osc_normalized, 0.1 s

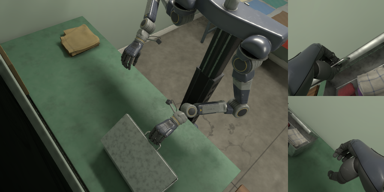R 387 -243 1173, 24 9 -97, 93 26 26, 39, tips 15 20 124, 21 74 125, 4 74 126, -13 74 122, -27 77 109. L 540 142 1058, 55 -3 -83, -83 3 -55, 0, tips 15 -47 122, 24 -52 125, 4 -49 123, -12 -50 121, -27 -59 109. Base. Camera 934 404 2041, -43 -41 -80, -77 63 10

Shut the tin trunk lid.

[0.003, 0.002, -0.001, 0.000, 0.000, 0.000, 0.19, 0.000, 0.000, 0.000, 0.000, 0.000, 0.000, 0.000, 0.000, 0.000, 0.000, 0.000, 0.000, 0.000, 0.000, 0.000, -0.023, -0.003, -0.038, 0.000, 0.000, 0.000, 1.00, 0.000, 0.000, 0.000, 0.000, 0.000, 0.000, 0.000, 0.000, 0.000, 0.000, 0.000, 0.000, 0.004, -0.011, 0.002, 0.000, 0.000, 0.000]
